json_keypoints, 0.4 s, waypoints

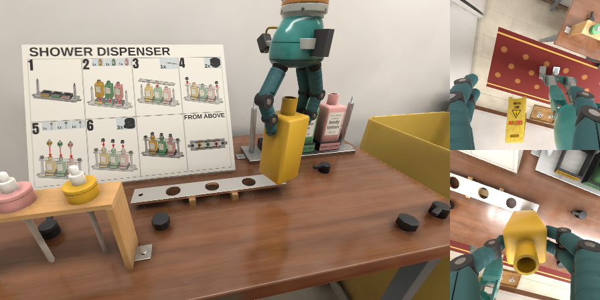R 433 -278 150, 1 1 -100, 11 -99 -1, 46, tips 0 -31 145, 12 32 146, -12 32 146. L 343 380 352, 0 0 -100, 0 -100 0, 126, tips 0 75 145, 12 -74 147, -12 -74 147. Base. Head -27 27. Camera 190 -42 265, 79 -40 -45, -45 -89 0
{"right": {"points": [431.2, -279.4, 270.2, 428.9, -245.2, 150.5, 436.3, -310.9, 149.9], "thumb": [0.0, -31.3, 145.0], "index": [11.5, 32.0, 146.4], "middle": [-11.5, 31.9, 146.3]}, "left": {"points": [343.2, 379.8, 472.2, 343.3, 306.6, 352.3, 343.3, 452.7, 352.1], "thumb": [0.0, 75.1, 145.4], "index": [11.5, -74.1, 146.5], "middle": [-11.5, -74.1, 146.5]}, "base": [0.0, 0.0, 0.000], "head": [-0.471, 0.472]}

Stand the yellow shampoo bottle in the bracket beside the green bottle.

{"right": {"points": [473.3, -323.6, 279.3, 489.7, -302.0, 159.7, 460.2, -343.9, 159.0], "thumb": [0.0, -8.9, 138.3], "index": [11.5, 14.2, 142.4], "middle": [-11.5, 14.1, 142.3]}, "left": {"points": [343.3, 379.9, 471.7, 343.3, 306.7, 351.8, 343.4, 452.8, 351.6]}}
